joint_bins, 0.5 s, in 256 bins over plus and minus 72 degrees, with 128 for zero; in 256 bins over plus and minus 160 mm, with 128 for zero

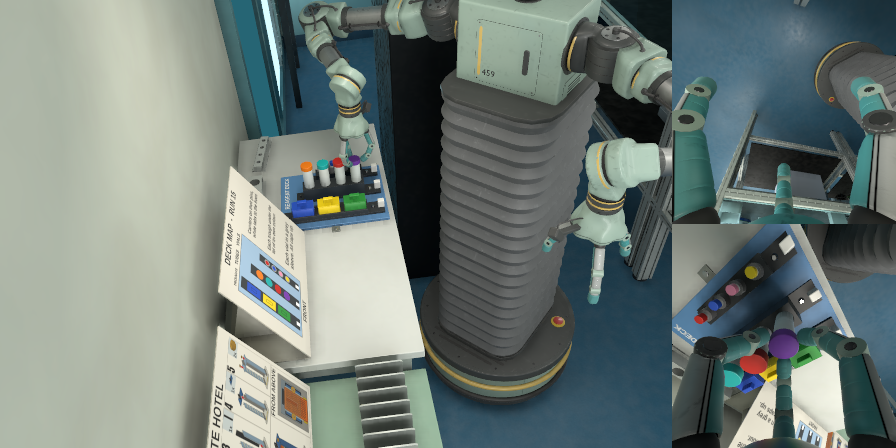R joints 65 77 -86 138 99 -97 23, 302 -339 136, 1 -1 -100, 35 94 -1, 34, tips 0 -26 146, 22 12 146, -21 12 147. L joints 84 65 -75 105 -133 124 -93, 455 382 271, 0 0 -100, 0 -100 0, 142, tips 0 82 147, 71 -41 147, -71 -41 147. Torso joints 511. Base. Camera 1297 593 1136, -51 -53 -67, -65 75 -11

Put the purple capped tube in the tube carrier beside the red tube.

152 131 137 134 167 105 139 66 128 128 128 129 128 128 126 129 128 128 128 128 128 128 128 128 255 128 128 128 128 128 128 128 128 128 128 128 128 128
